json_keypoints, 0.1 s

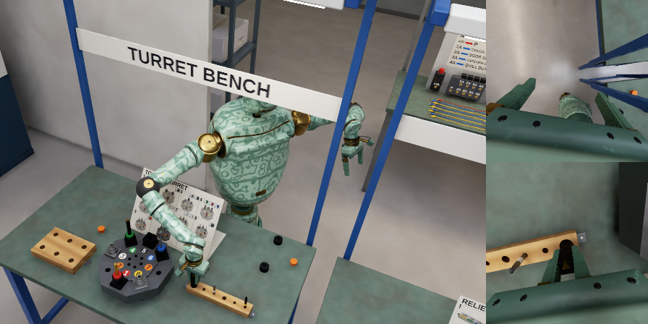R 387 -461 67, 0 -1 -100, -81 -59 1, 20. L 338 368 330, 31 11 -94, 30 -95 -1, 110. Base. Camera 1318 -885 1511, -65 43 -63, 50 86 7
{"right": {"points": [387.2, -460.3, 187.3, 403.1, -449.6, 67.2, 370.8, -472.9, 67.5]}, "left": {"points": [300.9, 354.8, 443.2, 357.5, 305.7, 329.2, 318.7, 429.7, 330.6]}, "base": [0.0, 0.0, 0.000]}

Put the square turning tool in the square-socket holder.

{"right": {"points": [387.4, -460.3, 201.9, 395.5, -455.3, 81.9, 379.1, -467.2, 82.0]}, "left": {"points": [301.2, 354.7, 443.2, 357.8, 305.6, 329.1, 319.0, 429.6, 330.5]}, "base": [0.2, -0.1, 0.000]}
